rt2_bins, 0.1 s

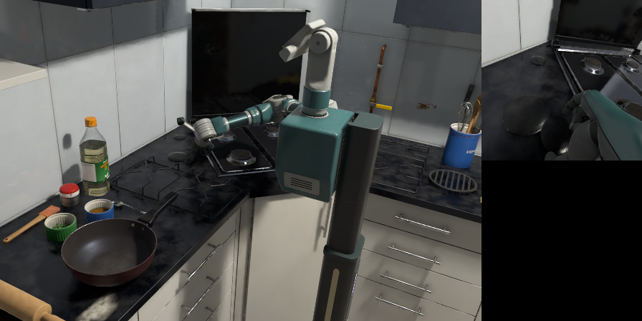R 592 -264 919, 37 5 -93, 15 -99 1, 46, tips 15 5 122, 15 88 123, 6 44 74, -10 40 66, -21 39 60. Base. Camera -250 1185 1751, 36 -82 -45, -90 -42 6

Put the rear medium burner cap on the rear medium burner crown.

0 128 128 126 128 128 128 132 128 128 128 128 128 128 128 128 128 128 128 128 128 128 128 128 128 128
